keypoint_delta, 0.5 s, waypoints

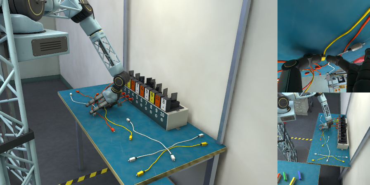R -212 678 1417, -45 85 29, -72 -15 -67, 13, tips 0 -19 158, 30 125 157, 0 17 160, -30 124 157. Camera 1493, 1 37 93, 100 -4 0

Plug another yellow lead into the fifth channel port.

R499508500491497493509501510t500502500i500500500m500496499r500500501
